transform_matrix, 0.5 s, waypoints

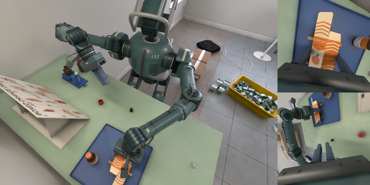R 425 -83 239, 20 60 -77, 0 -79 -61, 14. L 641 112 41, 16 -14 -98, -7 -99 13, 81. Base. Camera 742 188 672, -59 -20 -78, -37 93 5
right matrix: 0.979 0.003 0.204 0.425 -0.123 -0.791 0.599 -0.083 0.163 -0.612 -0.774 0.239; gripper: 0.014
left matrix: 0.985 -0.073 0.155 0.641 -0.051 -0.989 -0.142 0.112 0.164 0.132 -0.978 0.041; gripper: 0.081
base: 0.000 0.000 0.000

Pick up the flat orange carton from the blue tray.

right matrix: 0.979 0.004 0.203 0.425 -0.121 -0.790 0.602 -0.083 0.162 -0.614 -0.773 0.239
left matrix: 0.986 -0.073 0.149 0.641 -0.039 -0.976 -0.216 0.116 0.161 0.207 -0.965 0.047; gripper: 0.071
